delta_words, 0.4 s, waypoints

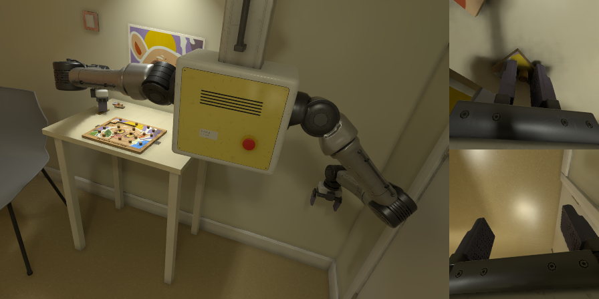R 566 752 947, 0 100 0, 98 0 -21, 94. L -531 558 1263, 0 100 0, 40 -1 -92, 22. Base. Camera 1340, 7 49 87, 99 -14 0

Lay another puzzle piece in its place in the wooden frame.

R left 1 L left 1 down 1 ccw 1 close 22 B500500499
